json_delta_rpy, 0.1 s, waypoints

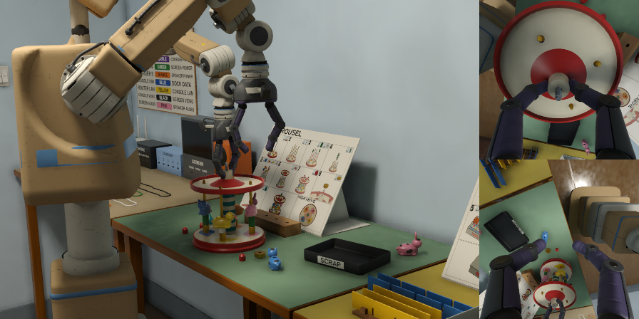R 370 -108 1111, 0 0 -100, -100 4 0, 37, tips 0 -27 145, 0 27 146. L 391 263 979, 0 0 -100, 75 66 0, 22, tips 0 19 146, 0 -20 146. Base. Camera -39 -1503 1356, 25 95 -18, 96 -26 -3

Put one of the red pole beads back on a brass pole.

{"right": {"position": {"x": -0.1, "y": -0.2, "z": 0.2}, "rotation": {"roll": -0.4, "pitch": 0.1, "yaw": -0.6}, "grip": 0.30, "thumb": {"thumb_x": 0.0, "thumb_y": -0.2, "thumb_z": 0.1}, "index": {"index_x": 0.0, "index_y": 0.8, "index_z": 0.0}}, "left": {"position": {"x": -0.5, "y": 0.4, "z": -8.0}, "rotation": {"roll": -0.1, "pitch": -0.1, "yaw": -0.6}, "grip": 0.05, "thumb": {"thumb_x": 0.0, "thumb_y": -21.3, "thumb_z": -9.2}, "index": {"index_x": 0.0, "index_y": 30.6, "index_z": -14.1}}, "base": {"forward": 0.0, "left": 0.0, "turn_left": -0.1}}
